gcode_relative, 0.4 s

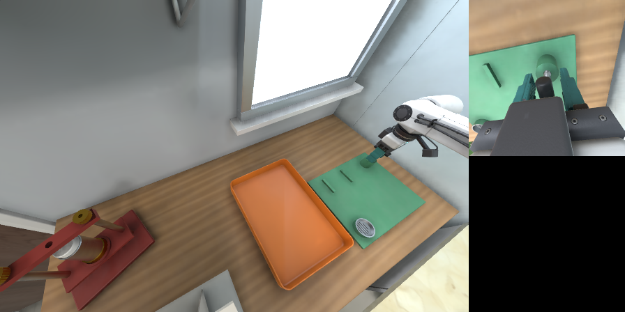R 819 -410 74, 0 0 -100, 35 -94 0, 42. Base. Head -6 54. Camera 515 187 580, 58 -6 -81, -10 -99 0

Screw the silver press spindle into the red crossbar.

G91 G1 X0.3 Y-0.2 Z-0.5 A0.0 B0.0 C0.0 S2.3
